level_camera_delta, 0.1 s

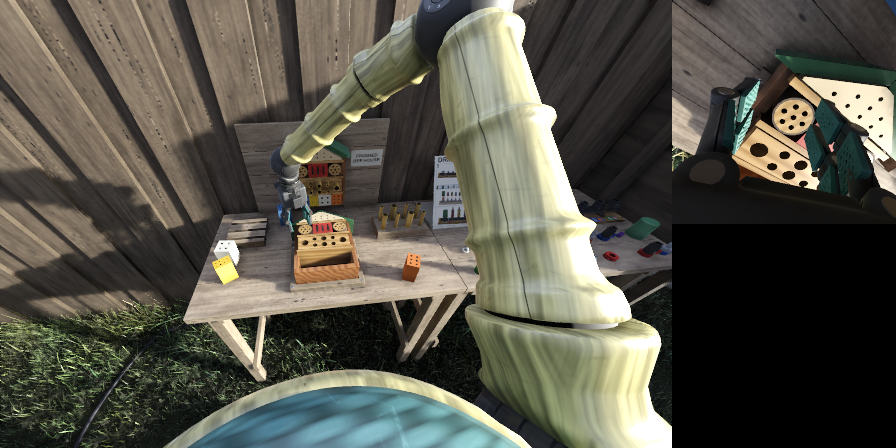R -136 536 609, 5 100 1, 86 -4 50, 60. Base. Camera 669, 0 67 74, 100 0 0

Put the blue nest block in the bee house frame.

R485500509502519500501 B500500500
